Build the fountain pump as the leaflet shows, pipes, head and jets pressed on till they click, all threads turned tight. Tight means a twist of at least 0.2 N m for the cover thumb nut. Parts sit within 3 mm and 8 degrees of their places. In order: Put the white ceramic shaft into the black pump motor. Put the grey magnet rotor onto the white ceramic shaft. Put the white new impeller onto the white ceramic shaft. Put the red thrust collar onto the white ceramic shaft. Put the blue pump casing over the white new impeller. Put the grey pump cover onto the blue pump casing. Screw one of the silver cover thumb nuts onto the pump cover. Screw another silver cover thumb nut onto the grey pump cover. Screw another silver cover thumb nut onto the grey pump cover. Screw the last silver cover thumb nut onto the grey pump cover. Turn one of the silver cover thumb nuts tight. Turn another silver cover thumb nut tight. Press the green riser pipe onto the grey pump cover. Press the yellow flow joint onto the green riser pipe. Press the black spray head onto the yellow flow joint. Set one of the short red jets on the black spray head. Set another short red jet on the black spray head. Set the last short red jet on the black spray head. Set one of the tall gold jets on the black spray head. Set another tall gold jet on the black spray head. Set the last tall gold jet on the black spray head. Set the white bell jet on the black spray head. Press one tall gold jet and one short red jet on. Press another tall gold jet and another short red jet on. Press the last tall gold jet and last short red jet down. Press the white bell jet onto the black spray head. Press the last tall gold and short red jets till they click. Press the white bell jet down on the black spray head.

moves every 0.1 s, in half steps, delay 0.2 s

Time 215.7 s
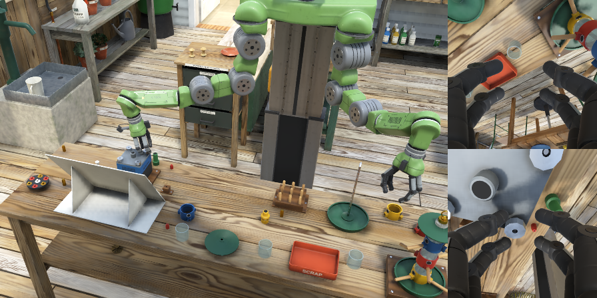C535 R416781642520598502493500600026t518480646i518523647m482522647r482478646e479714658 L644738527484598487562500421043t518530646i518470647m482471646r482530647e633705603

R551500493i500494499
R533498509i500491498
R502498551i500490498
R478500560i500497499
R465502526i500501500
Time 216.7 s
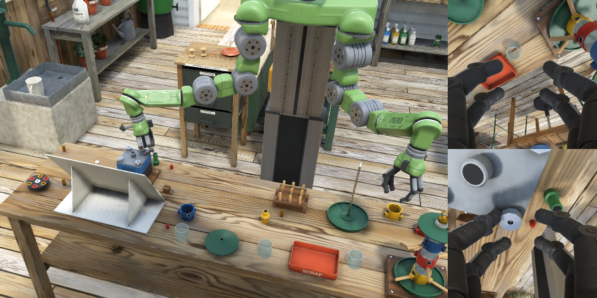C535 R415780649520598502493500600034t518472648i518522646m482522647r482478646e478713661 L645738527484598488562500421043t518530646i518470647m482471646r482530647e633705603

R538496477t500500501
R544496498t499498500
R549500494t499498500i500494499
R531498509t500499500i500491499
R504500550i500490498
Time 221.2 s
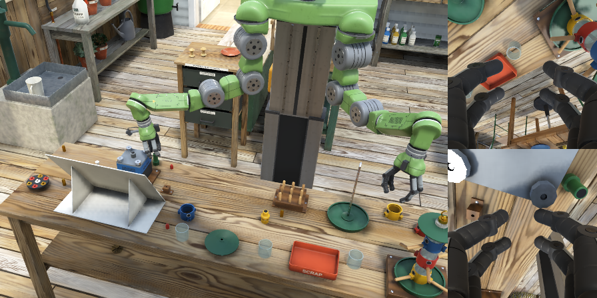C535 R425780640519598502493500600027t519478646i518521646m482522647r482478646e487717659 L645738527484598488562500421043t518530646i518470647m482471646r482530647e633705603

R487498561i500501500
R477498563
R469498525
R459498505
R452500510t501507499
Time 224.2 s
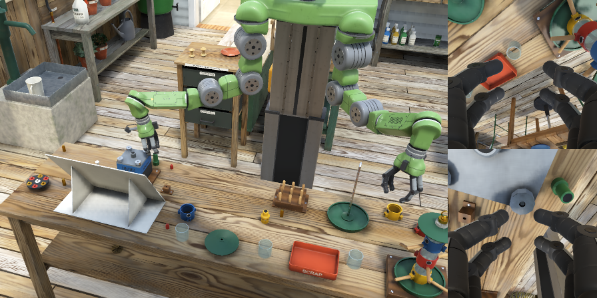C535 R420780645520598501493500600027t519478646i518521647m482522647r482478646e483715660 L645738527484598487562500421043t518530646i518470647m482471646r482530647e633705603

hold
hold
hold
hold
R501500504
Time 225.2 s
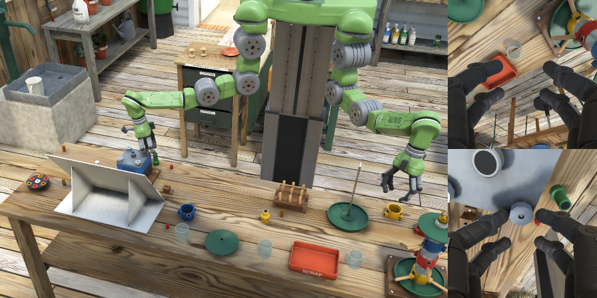C535 R420780646520598502493500600029t519478646i518523647m482522647r482478646e483715660 L645738527484598487562500421043t518530646i518470647m482471646r482530647e633705603

R499496492498562501500t500510500i500488500m500488500r500511500
R499498496498546501500t500506500i500494500m500498499r500506500
R502498499t500508496i500486493m500487493r500513494
Rt500521488i500467481m500471482r500528483
R502500499500506500500t500533479i500455467m500459470r500539471
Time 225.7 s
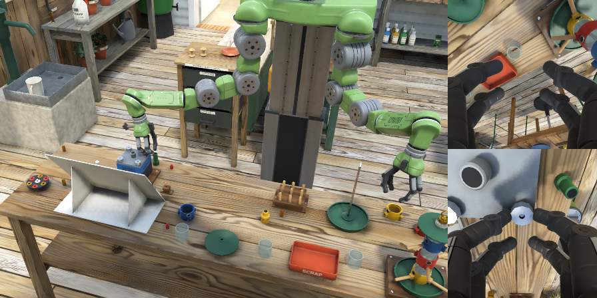C535 R419780644519598495524500597019t518482646i518517647m482509643r482491643e483718661 L645738527484598487562500421043t518530646i518470647m482471646r482530647e633705603

R499498496500532500500m500468477r500531477
R498496494500558500500t500533481i500454468m500467477r500533477
R498496494500572500500m500468477
R496496495500574500500
R494496496501574502500
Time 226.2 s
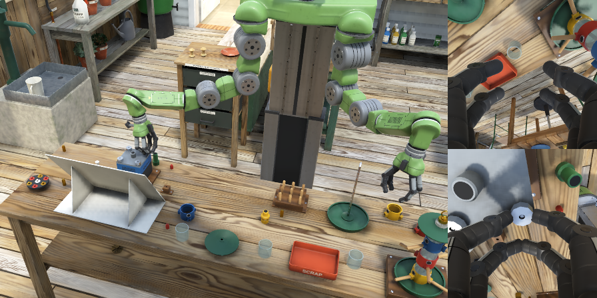C535 R419781643516598489557500582017t518484645i518516646m482504641r482495641e484721662 L645738527484598487562500421043t518530646i518470647m482471646r482530647e633705603

R494496496501576502500
R494496496500576500500
R493496498498570501500
R496496500498544501500
R500496500500518500500
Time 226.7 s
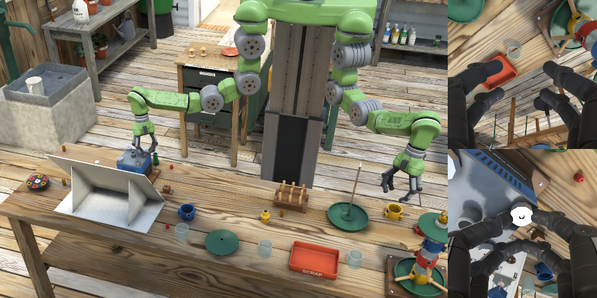C535 R416781641506598481596500528017t517483645i518517646m482504641r482495641e489727663 L645738527484598487562500421043t518530646i518470647m482471646r482530647e633705603

hold
hold
R498496501500534500500
R494496500501564502500i499454468r500533476
R492496501501576502500i499454468
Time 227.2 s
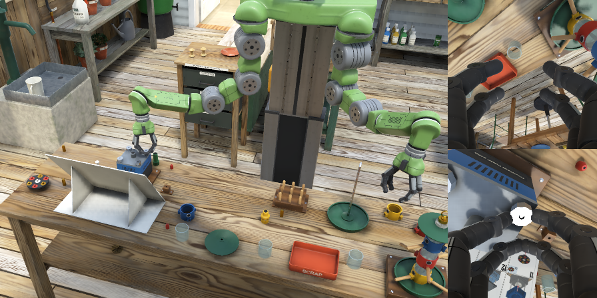C535 R415781641501598480600500506017t516483645i518517646m482504641r482495641e490728664 L645738527484598487562500421043t518530646i518470647m482471646r482530647e633705603

R491496505500572500500t503534480i498454468
R496498512500546500500i498457470
Ri498457470
Ri498457470
Ri498457470
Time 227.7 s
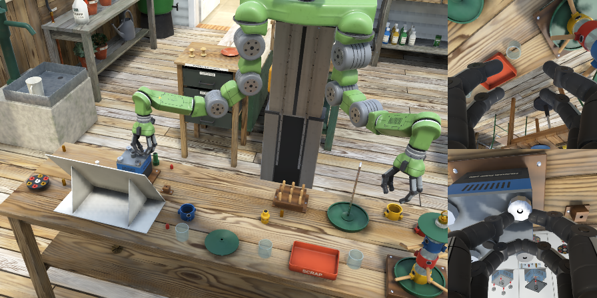C535 R413780639493598480594500466013t517485645i518514645m482504641r482495641e493731663 L645738527484598488562500421043t518530646i518470647m482471646r482530647e633705603

Rt501524487i500465479m500474483r500526483
Rt500505498i500491496m500490496r500510496
Rt500492503i500506501m500500501r500500501
Rt500491503i500507502m500501500r500499500
Rt500491502i500506501m500501499r500499499
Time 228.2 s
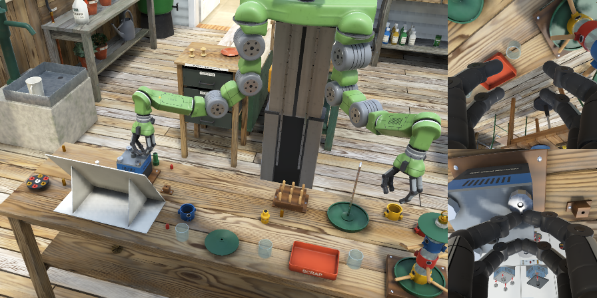C535 R413779639492598480594501465006t517489643i518512644m482506643r482493643e493731664 L645738527484598488562500421043t518530646i518470647m482471646r482530647e633705604

Rt500494501i500504501m500501499r500499499
Rt500492501i500508501m500507500r500493500
Rt501491502i500509502m500512503r500489503
Ri500509502m500513504r500488504
Rt501499501i500504501m500510503r500491503
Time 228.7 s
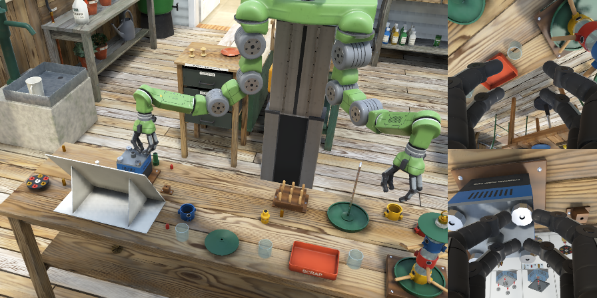C535 R413780642493598481594500465028t518477646i518521646m482512643r482486643e493731664 L645738527484598487561500421043t518530646i518470647m482471646r482530647e633705603

R503498503i500501500m500506502r500494502
Ri500499500m500504501r500494502
Rr500494501
Ri500499500r500494501
R498498501
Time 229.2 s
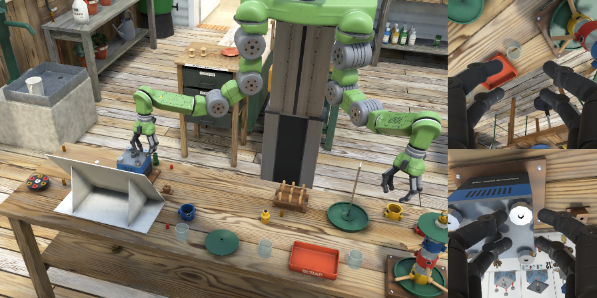C535 R414780641493598481594500466032t519476647i518525647m482523646r482479646e493731664 L645738527484598487562500421043t518530646i518470647m482471646r482530647e633705603

R497482499r500494501
R492462497500502500500
R472446487500506500500r500497500
R450442476500510500500r500502500
R427462462500516500500
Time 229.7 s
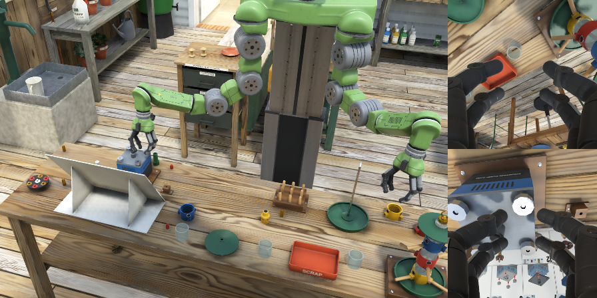C535 R409771639492598482593500463032t519476647i518524647m482523646r482473647e490728663 L645738527484598487562500421043t518530646i518470647m482471646r482530647e633705603

R412490455500518500500
R418518459500518500500
R436534467500514500500
R457534478499510503500
R476526488499506503500
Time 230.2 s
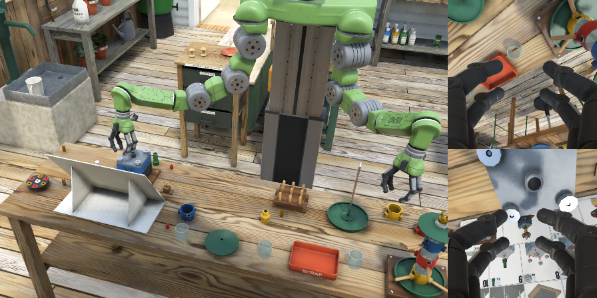C535 R390773629492598484587499451032t519476647i518524647m482523646r482476647e471719656 L645738527484598487562500421043t518530646i518470647m482471646r482530647e633705603

R492528497
R502530499
R504520500
hold
hold
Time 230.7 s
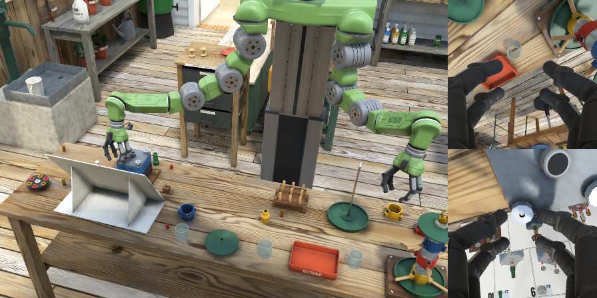C535 R387780627490598484586500448032t519476647i518524647m482523646r482476647e468719655 L645738527484598487562500421043t518530646i518470647m482471646r482530647e633705603

R501500502
hold
R503498501498496501500t500503500i500497500m500498500r500503500
R506498500498474501500t500509500i500491500m500492500r500509500
R508500499499454503500t500512500i500488500m500489500r500513500
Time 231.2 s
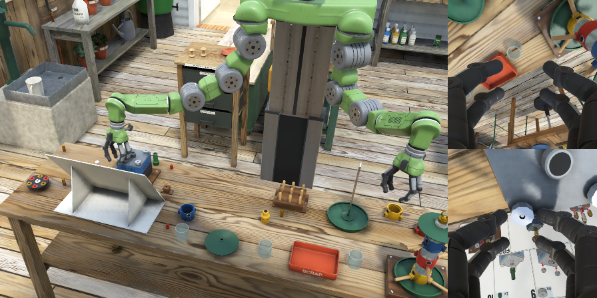C535 R387780627490598483586500449030t519477647i518524647m482523646r482476647e468719655 L645738527484598487562500421043t518530646i518470647m482471646r482530647e633705603

R504498500499464503500t500503500i500497500m500497500r500503500
R503498501500486500500t500512494i500481491m500484493r500517492
Rt500524486i500463478m500469481r500532480
R503498501500506500500t500533479i500454466m500461471r500539470
R499496503500532500500t500532480i500455468m500470477r500530477
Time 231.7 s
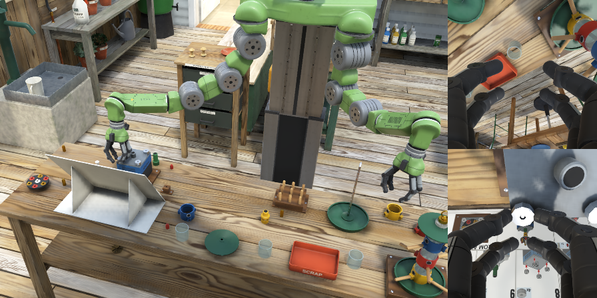C535 R387781627494598481596500471018t519484646i518518646m482506642r482495642e467718656 L645738527484598487562500421043t518530646i518470647m482471646r482530647e633705603

R495496504500558500500t500535479i500453467m500467477r500532477
R494496507500572500500
R495496508500574500500
R497496508500574500500
R497496508501576502500
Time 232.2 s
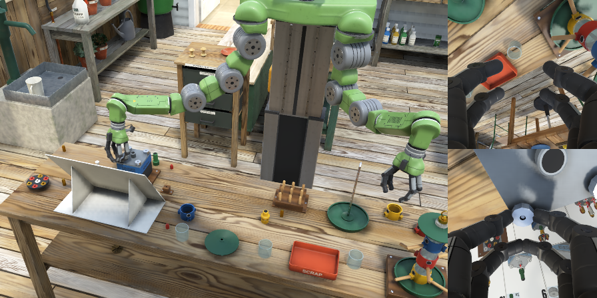C535 R386781628486598486570500428017t518484646i518517646m482505641r482495641e470721655 L645738527484598487562500421043t518530646i518470647m482471646r482530647e633705603

R497496510501576502500
R499494509500570500500
R498496507500544500500
R499496503500518500500
hold
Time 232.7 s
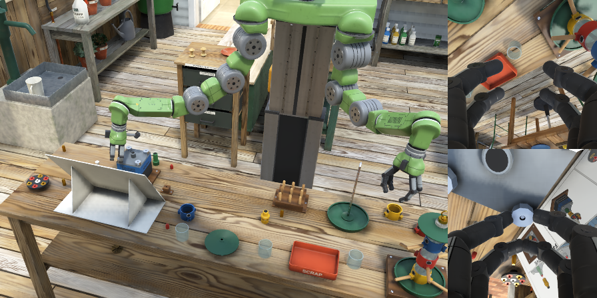C535 R385781630480598497517500402017t517484646i518517646m482505641r482495641e471722653 L645738527484598487562500421043t518530646i518470647m482471646r482530647e633705603

hold
R500496504498534501500
R499496509498564501500
R502496510500576500500
R502496510500572500500
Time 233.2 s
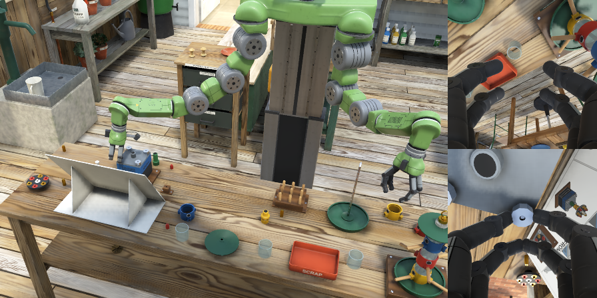C535 R385781631480598503487500401017t517484646i518517646m482505641r482495641e471722652 L645738527484598487562500421043t518530646i518470647m482471646r482530647e633705603

R501496508500546500500
R507498502t502534479i499453467
R511496500500504500500i499455468
Ri499455468
Ri498455468
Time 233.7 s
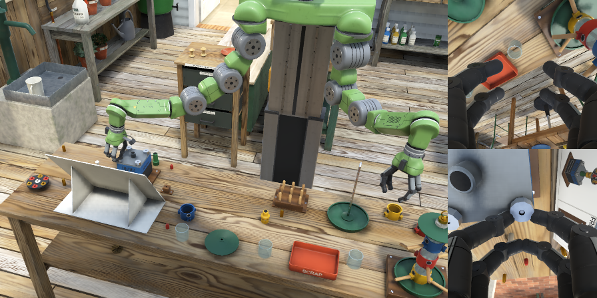C535 R383781633481598508461500408014t518485646i518516645m482505641r482495641e470721651 L644738527484598487562500421043t518530646i518470647m482471646r482530647e633705603

Rt501526486i499463478m500475483r500526483
Rt500509496i499486495m500490495r500510495
Rt500499500i500500501m500500501r500500501
Rt500499500i500501500m500501500r500499500
Rt500499499i500501499m500501499r500499499
Rt500499499i500501499m500501499r500499499
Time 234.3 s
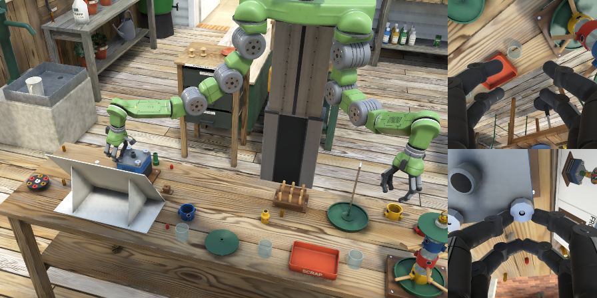C535 R384780633480598508460500408019t517483646i518518647m482506642r482494642e470721651 L645738527484598487562500421043t518530646i518470647m482471646r482530647e633705603

Rt501496499i500504499m500507501r500492501
Rt501494500i500505500m500512503r500488503
Ri500505501m500512504r500488504
Rt500498501i500502501m500510503r500491503
R503498501t500500501m500506502r500494502
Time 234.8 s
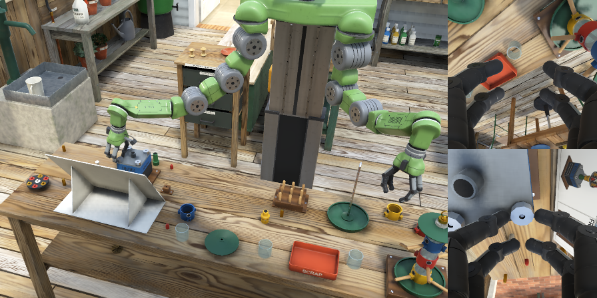C535 R385780633481598508460500408030t518477646i518523646m482515644r482484644e470721651 L645738527484598487562500421043t518530646i518470647m482471646r482530647e633705603

hold
R503494501
R503478501500498500500m500501500
R502462506500494500500r500499500
R507452517500478500500
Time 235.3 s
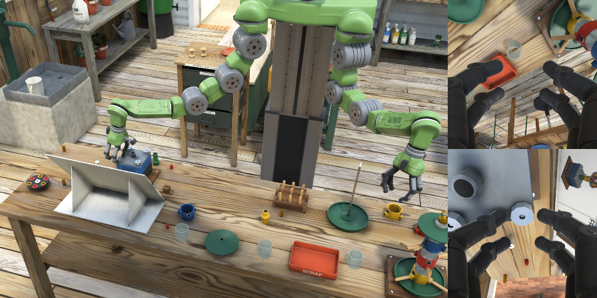C535 R385780633481598508461500408032t518476647i518524647m482523646r482477646e470721651 L645738527484598487562500421043t518530646i518470647m482471646r482530647e633705603

R513450529500460500500
R514464537499448498500
R516484541499442498500
R516498541500440500500
R516506541502438499500
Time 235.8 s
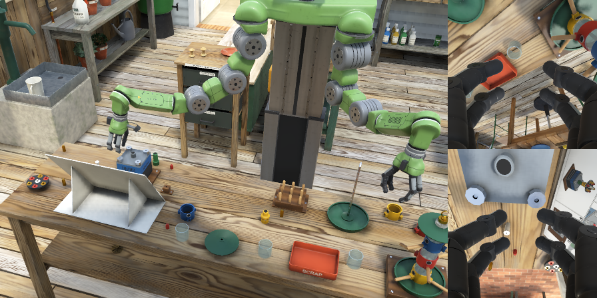C535 R387769640480598500498500400032t518476647i518524647m482524646r482476646e474723657 L645738527484598487562500421043t518530646i518470647m482471646r482530647e633705603

R514520537502444499500
R512530532500454500500
R509530524500466500500
R507524517500478500500
R503526507500488500500
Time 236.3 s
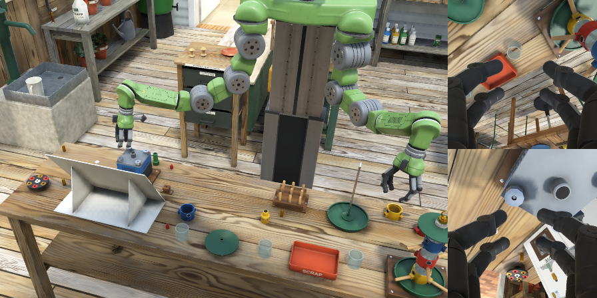C535 R391774648481598492541500409032t518476647i518524647m482524646r482476646e478726663 L645738527484598487562500421043t518530646i518470647m482471646r482530647e633705603

R503530503
R503518501
hold
R501498502
hold
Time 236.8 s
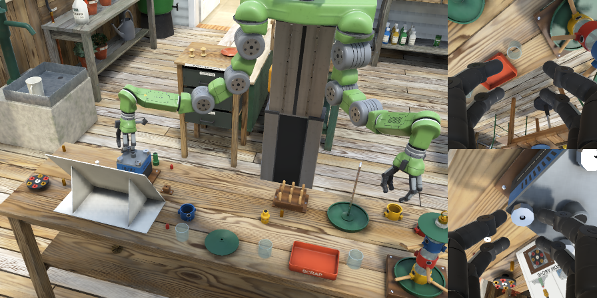C535 R391780649482598490548500412032t518476647i518524647m482524646r482476646e478727663 L645738527484598487562500421043t518530646i518470647m482471646r482530647e633705603

R503498501500498500500t500503500i500497500m500498500r500502500
R502498499500486500500t500509500i500491500m500492500r500508500
R504500499500476500500t500512500i500488500m500489500r500512500
R502498499500480500500t500508500i500492500m500492500r500508500
Rt500508496i500485494m500489495r500511495
R503500501t500521488i500466481m500473484r500526484
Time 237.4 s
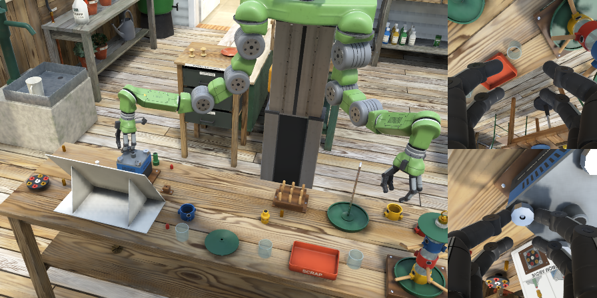C535 R391780649484598489558500418020t518483648i518519648m482516646r482484647e478727664 L645738527484598487562500421043t518530646i518470647m482471646r482530647e633705603

R503500501500506500500t500532479i500453466m500462472r500538472
R500498506500532500500t500533479m500469477r500531477
R499496509500558500500t500535479i500453466m500468477r500533477
R500496511500572500500i500452466
R500496511501574502500r500532477
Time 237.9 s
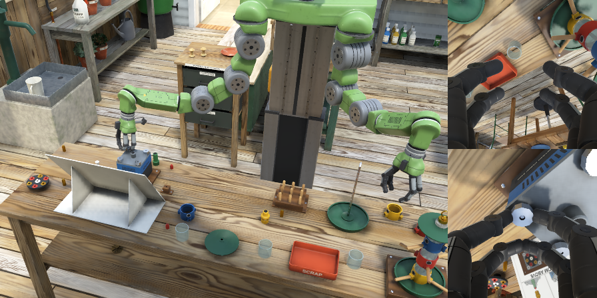C535 R391781649483598491546500411017t518484646i518517646m482505641r482495641e478727663 L645738527484598487562500421043t518530646i518470647m482471646r482530647e633705603

R500496511501574502500
R502496512500574500500
R502496512500576500500
R502496510500570500500
R503496507500544500500
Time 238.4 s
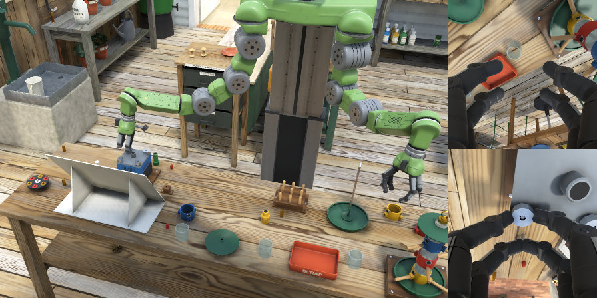C535 R391781652481598506471500404017t517484646i518517646m482505641r482496641e478728661 L645738527484598487562500421043t518530646i518470647m482471646r482530647e633705603

hold
hold
R503496507500534500500
R504496511500566500500
R506496510500576500500
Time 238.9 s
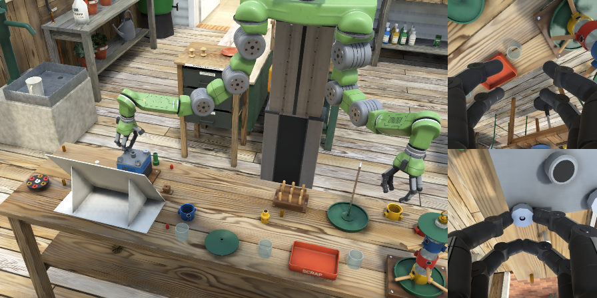C535 R391781653483598510452500412017t516484646i518517646m482505641r482496641e477728660 L645738527484598487562500421043t518530646i518470647m482471646r482530647e633705603

R506496510501572502500
R505496509501546502500
R508498499499518498500t503534479i499453466
R509496495t502532480i499454467
Ri498454467
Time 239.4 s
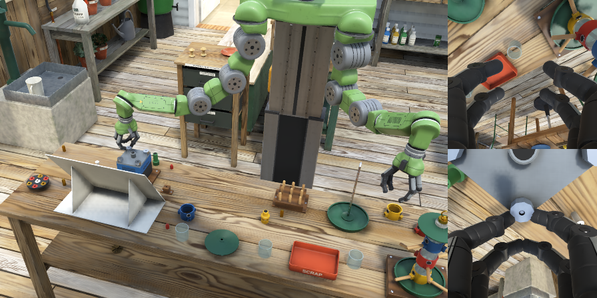C535 R392781656489598518414500450013t517486645i518515646m482505641r482496641e474726659 L644738527484598487561500421043t518530646i518470647m482471646r482530647e633705603

Rt501525487i499463478m500474484r500525484
Rt500509497i499486495m500490496r500510496
Rt500499500i500500501m500499500r500500501
Ri500501500m500501500r500499500
Rt501499499i500501499m500501499r500499499
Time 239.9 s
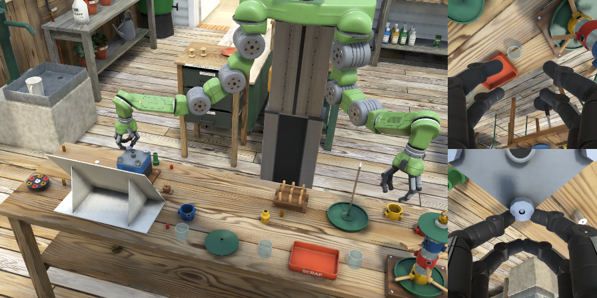C535 R392780656490598518413500450016t517485646i518516647m482506642r482495642e474726659 L645738527484598487562500421043t518530646i518470647m482471646r482530647e633705603

R505500496t501499499i500501499m500501499r500499499
Rt501496499i500504499m500507501r500493501
Rt501494500i500505500m500511503r500488503
Rt501494501i500504500m500512504r500487504
Rt500498501m500510503r500490503
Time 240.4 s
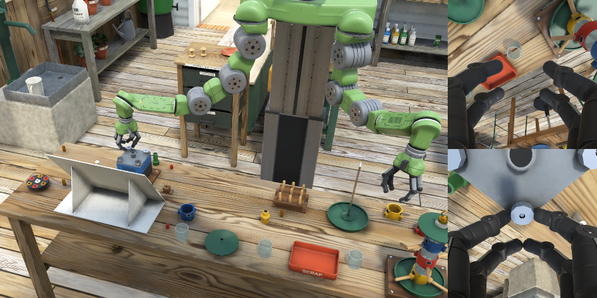C535 R393780655490598518413500450026t518479646i518521646m482511642r482489643e474726658 L645738527484598487562500421043t518530646i518470647m482471646r482530647e633705603

hold
Rm500504501r500497501
R503494501
R504478499500498500500
R505458496500492500500r500499500
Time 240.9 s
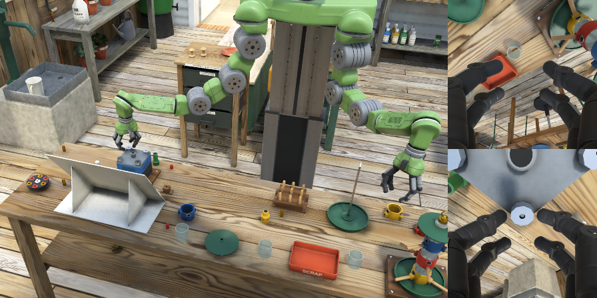C535 R393780655490598518413500450032t518476647i518524647m482523646r482477647e474726659 L645738527484598487562500421043t518530646i518470647m482471646r482530647e633705603

R509446484500474500500
R516448470500454500500
R521462460500442500500
R521478455500434500500
R522488453500430500500
